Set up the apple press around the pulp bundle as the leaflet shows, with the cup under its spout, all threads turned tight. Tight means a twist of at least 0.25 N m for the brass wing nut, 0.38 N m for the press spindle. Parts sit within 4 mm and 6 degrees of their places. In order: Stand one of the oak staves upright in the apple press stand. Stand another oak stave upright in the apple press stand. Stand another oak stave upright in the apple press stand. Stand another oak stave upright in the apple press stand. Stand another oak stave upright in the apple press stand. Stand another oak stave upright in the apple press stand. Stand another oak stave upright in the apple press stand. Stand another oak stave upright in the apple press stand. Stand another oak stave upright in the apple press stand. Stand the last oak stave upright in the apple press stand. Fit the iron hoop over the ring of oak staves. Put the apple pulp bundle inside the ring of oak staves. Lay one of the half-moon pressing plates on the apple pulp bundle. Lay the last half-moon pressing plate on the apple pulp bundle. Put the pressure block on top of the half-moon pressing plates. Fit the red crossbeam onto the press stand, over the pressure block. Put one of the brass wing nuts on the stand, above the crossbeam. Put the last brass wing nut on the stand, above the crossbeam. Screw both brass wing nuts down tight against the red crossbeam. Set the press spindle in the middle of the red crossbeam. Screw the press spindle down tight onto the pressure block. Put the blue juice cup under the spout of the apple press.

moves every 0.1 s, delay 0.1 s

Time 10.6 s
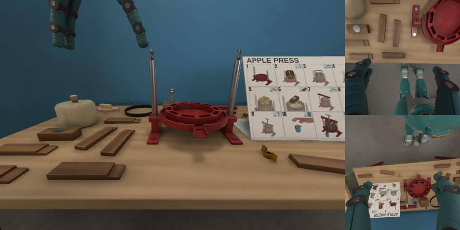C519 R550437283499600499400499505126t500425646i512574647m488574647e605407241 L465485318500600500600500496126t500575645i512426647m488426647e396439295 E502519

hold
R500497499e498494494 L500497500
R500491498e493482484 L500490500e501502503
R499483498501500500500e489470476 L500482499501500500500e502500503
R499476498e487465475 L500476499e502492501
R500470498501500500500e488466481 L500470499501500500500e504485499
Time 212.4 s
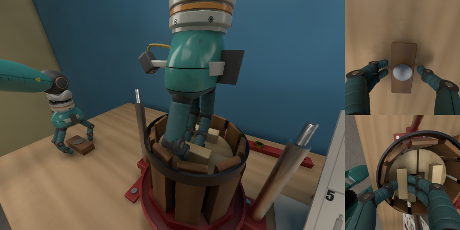C528 R505533288498600496551504586013t500485644i512515646m488515646e579458287 L407580346499600499546501589061t500540646i512462646m488461647e402494277 E500528

R500504504501499501500 Lt500488500i500512500m500512500
R500505503501499501500 Lt500488500i500512500m500512500
R500504501 Lt500488500i500512500m500512500
Lt500492498i500506499m500506499
Lt500480493i500514496m500514496
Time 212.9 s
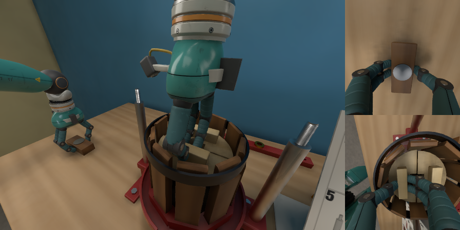C528 R505535290497600497550504587013t500485644i512515646m488515646e579459287 L407580346499600499546501589041t500529646i512472647m488471647e402494277 E500528

Ri500475488 Lt500469486i500523492m500523492
Lt500468485i500524491m500525491
R500500500t500520491i500481492m500482493 Lt500467485i500527490m500527490
Rt500507498i500493498m500494498
Rt500499500i500501500m500501500 Lt500468486
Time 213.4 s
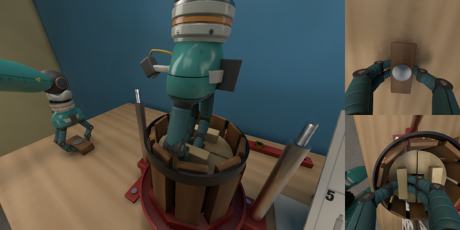C528 R505535290497600497550504587014t500485644i512515646m488515646e579460287 L407580346499600499546501589037t500527645i512472646m488472647e402494277 E500528

Rt500499500i500502500m500502500
hold
hold
R500499501t500501499 L500498500
R501495501 L500491500
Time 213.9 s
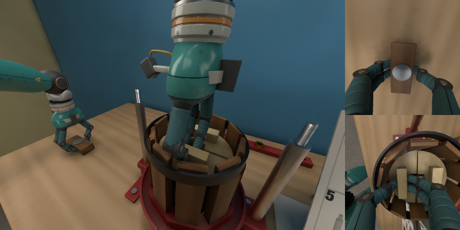C528 R505535290497600497550504587018t500482645i512518646m488517646e579460287 L407580346499600499546501589037t500527645i512472646m488472647e402494277 E500528

R500489500 L500483498
R500485500 L502473487500495500500
R501483501 L503465475500490499500
R509482510t500499501i500501500m500501500 L505459465500487499500
R520482523t500498501 L508456457500484500500
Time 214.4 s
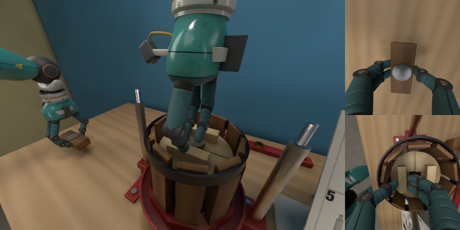C528 R505529290497600497550504587018t500483644i512518646m488518646e580456287 L408568340499600500539501592037t500527645i512472646m488472647e391486272 E500528

R533485537t500497501i500502500m500502500 L521452454500482500500
R544489546500500499500m500501501 L534450454499481499500
R547494544 L539456462499481499500
R545498537 L537466472499482500500
R546504535501500499500e521501489 L537473478499482500500
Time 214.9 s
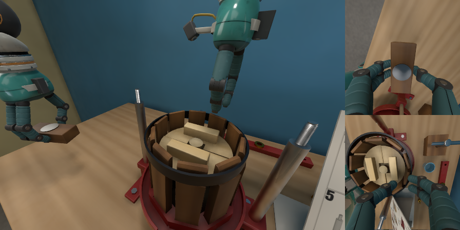C528 R524522310497600497550504587022t500480645i512520646m488519647e593454281 L421544318499600501508499600037t500527645i512472646m488472647e376471261 E500528

R550508536e519502489 L540473480499482499500
R554518536501501499500i500500501 L543473480499482499500
R556529534 L546472480499482500500
R549534527501500499500 L550473480499482500500
R539532521 L552473481500482500500
